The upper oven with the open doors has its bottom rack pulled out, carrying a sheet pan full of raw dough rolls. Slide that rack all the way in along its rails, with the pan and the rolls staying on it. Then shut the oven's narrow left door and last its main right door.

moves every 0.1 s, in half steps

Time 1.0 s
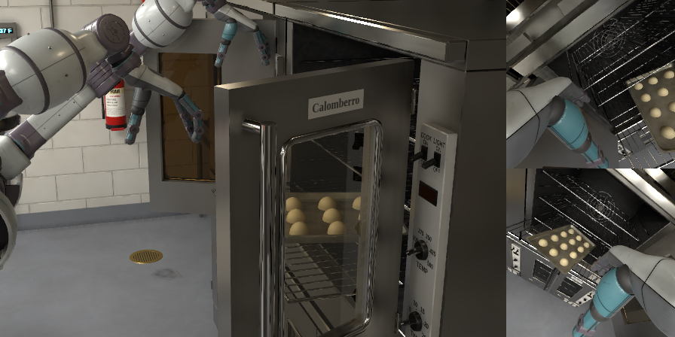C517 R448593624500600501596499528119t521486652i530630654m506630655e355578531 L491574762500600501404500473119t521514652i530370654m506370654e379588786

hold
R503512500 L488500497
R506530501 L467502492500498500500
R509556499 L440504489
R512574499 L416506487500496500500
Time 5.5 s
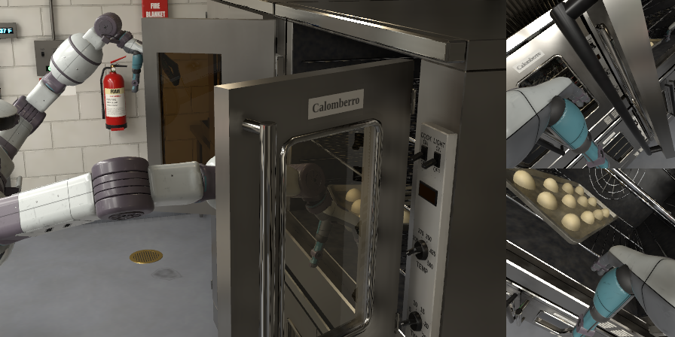C517 R554679648500600500596500527119t521486652i530630654m506630655e434611578 L414606838517598500402517499119t521514652i530370654m506370654e298634841

Rm499504498
hold
Rm499506499
R503502500
R508502501
R515502504m499506499 L503502500
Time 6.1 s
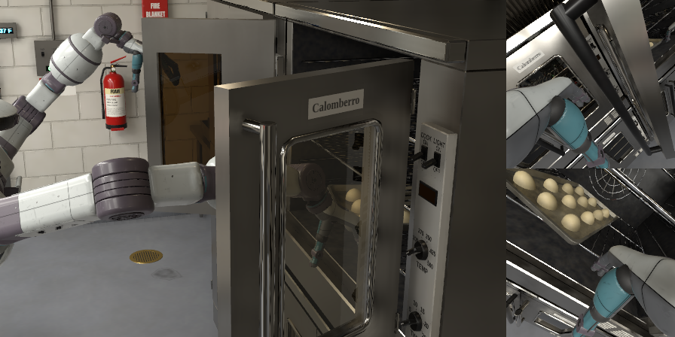C517 R554679648500600500596499527119t521486652i530630654m506628655e434611578 L414605838518598500402518499119t521514652i530370654m506370654e298635841

Rm499508498
hold
Rm500513497
Rm500514496
R504504499m500515496 L506502495
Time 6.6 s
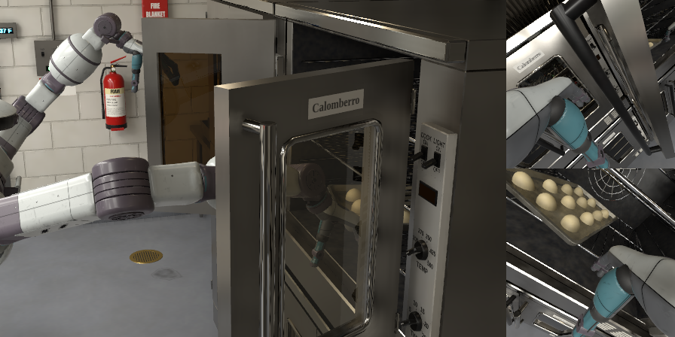C517 R555679648501600501596499527119t521486652i530630654m506625656e434611579 L414606838518598500402518499119t521514652i530370654m506370654e298635841

R491502494498500504500m500516496 L505502479
R471496487500502503500m500515496 L501502460
R445490476500504503500m499511496 L493502446
R419486467500504503500m500499500 L483500433
R405484461500506500500m500491502e446470426 L474498420
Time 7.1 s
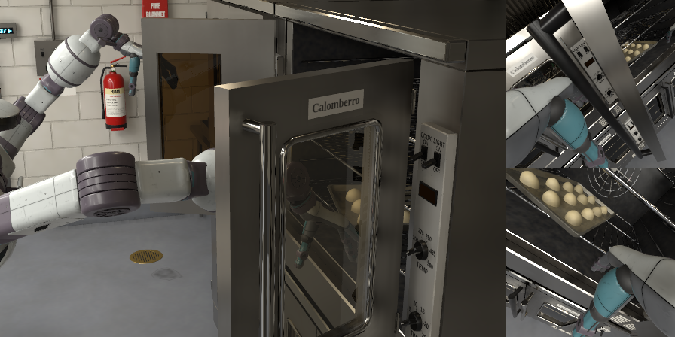C517 R542677644500600500597500524119t521486652i530630654m506639652e428606570 L413606826517598500402517499119t521514652i530370654m506370654e296635841

R401484459501508502500m500490503e440476420 L473496406500502500500
R404486453504510505500e440486420 L478498395500504500500
R412482447507512507500e436494418 L488498388
R418476441511516509500e433506415 L495500385500504500500
R421472436515518511500 L500500384
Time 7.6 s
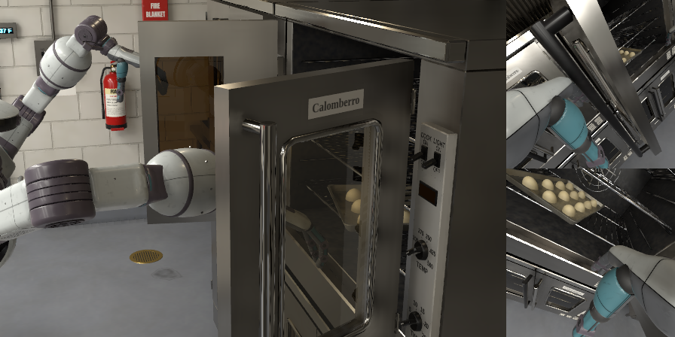C517 R519672631498600507599501513119t521486652i530630654m506631654e411603548 L408606798518598500402518501119t521514652i530370654m506370654e297634841

R431466432520520510500 L505498385498504501500
R439468430523522511500 L514500386498504501500e547466493
R448468432523524511500 L525500388e555458490
R456470436524524510500 L530498389500504500500e564454486
R460470438524524510500 L540500392e571454483
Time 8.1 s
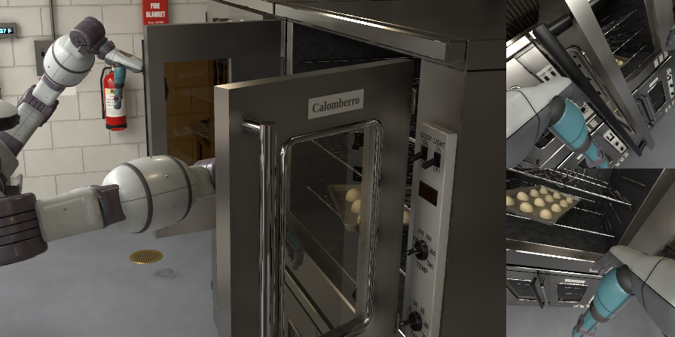C517 R504663615495596529600507493119t521486652i530630654m506631654e393612528 L413606768518598500402518504119t521514652i530370654m506370654e310624839

R459474436523524508500 L547504394498504501500
R460466438524524505500 L554500397500504500500
R460468438525526504500 L559498400500504500500
R461468437525526504500 L565500406500504500500e586454462
R461468437524524502500 L571500411e585460460
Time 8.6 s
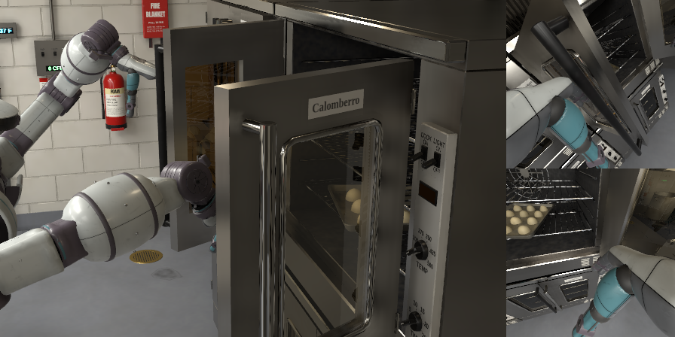C517 R494654599501587550595514473119t521486652i530630654m506631654e378631513 L428606742517599499402517506119t521514652i530370654m506370654e333613831

R460468438526524501500 L578502416501504494500e583466457
R461470439524526500500 L583504420500504490500e579478460
R461472439524526500500 L587508429499502488500e572482460
R461466439523526498500 L589508435498502487500
R461470439523526498500 L595510443498502484500
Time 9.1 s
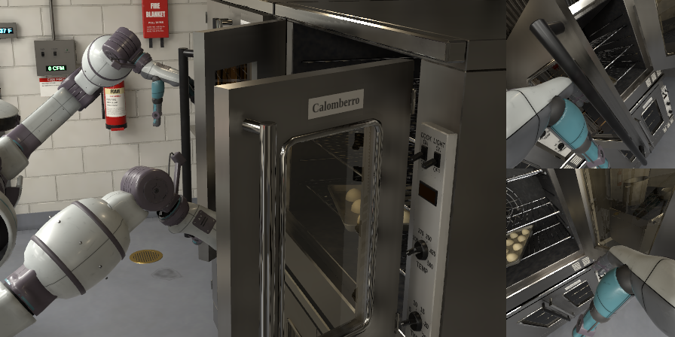C517 R484646583517573566587521455119t521486652i530630654m506631654e368659507 L450607722524597498403524509119t521514652i530370654m506370654e354606819

R462470441524526495500 L598510448498504484500
R462470441524526495500e475582503 L601512456498504484500e561506465
R464470440524528495500 L606512462499502481500e554510468
R464468440522528494500 L608510471499502481500e554516468
R464468440521528492500 L610512477499502481500e552520470
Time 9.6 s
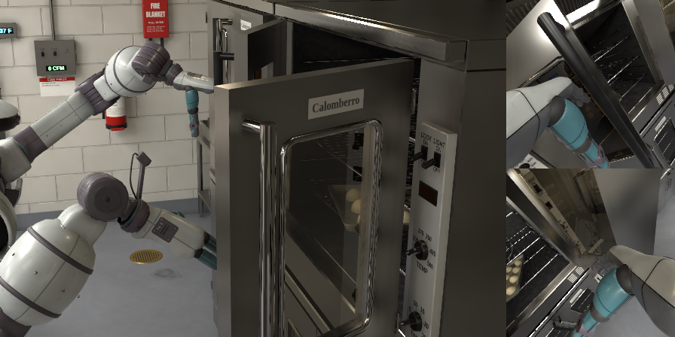C517 R474637567538557573575527440119t521486652i530630654m506631654e362681509 L477610711537593496408537511119t521514652i530371654m506370654e371608809

R464470440521528492500 L613512485499504481500e550524471
R465468441522528489500 L613510492497504482500i500498499e546526471
R465472441520530490500 L610514502497502482500e542532477
R468468442519530489500 L604508506497502482500i500499500e540530476
R468470442519530489500 L593510512498502484500e533530481
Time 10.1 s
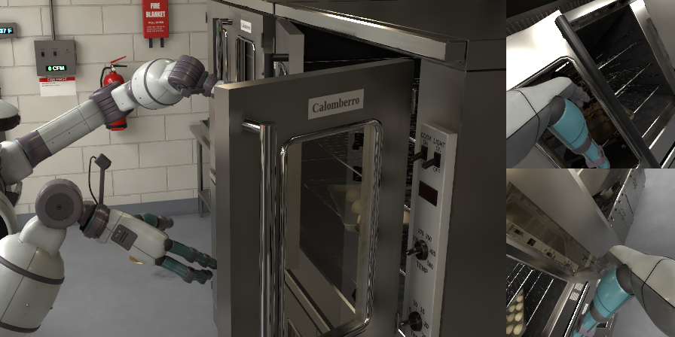C517 R466629552562538569560533427119t521486652i530630654m506631654e359696512 L506612709549587492414549513119t521514652i530369653m506370655e383614801

R468468442519530486500 L582508514499502486500e527524483
R470470445518528487500 L569506517498502487500
R472474451515524489500 L556508516497500490500i500501500
R479480464510520490500 L543504515499500491500
R487486475507514493500 L531502512
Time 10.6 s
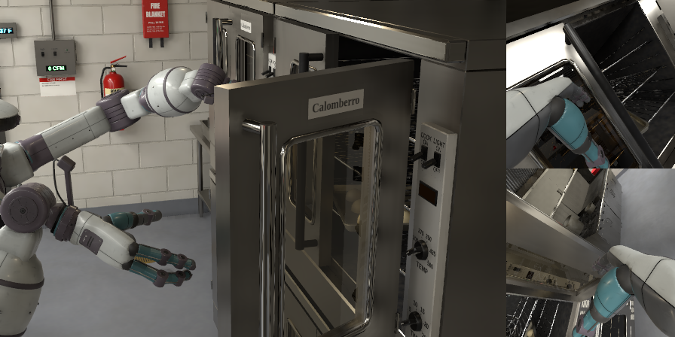C517 R460622539579522557547538420119t521486652i530630654m506631654e357703515 L522613711556582491419557513119t521514652i530371653m506370654e389619796

R493492487505508496500 L517502507
L508500504500500497500
hold
Lm499495499
R503500500 Lm499494499
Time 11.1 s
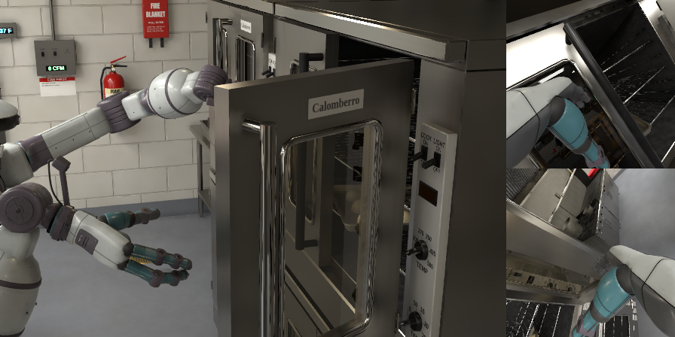C517 R459621538580521556546539420119t521486652i530630654m506631654e357704515 L523613712557581491420558514119t521514652i530371653m507374655e390620796

Lm498492499
R503502498
R504502499 Lm498491499
Lm498490499
hold
Lm498489498
Lm498489498
Rt508505502i500504499m500501500 Lm498488498
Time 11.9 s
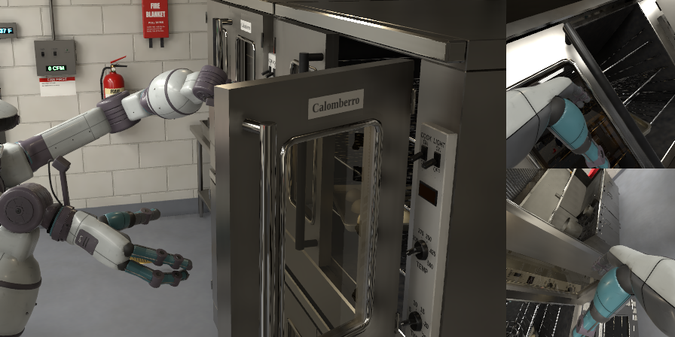C517 R459621538580521556546539420119t521486652i530630654m506631654e357704515 L523614711557581491420558514119t521514652i530371653m506373655e390620796

Rt545532501i502518492m500511499
Rt571569485i504530484m500532492 Lm498487497
Rt562598459i506536475m501542484 Lm498487497
Rt513605443i506530475m501541477 Lm498486497
Rt480575455i504521479m501525481 Lm498486497
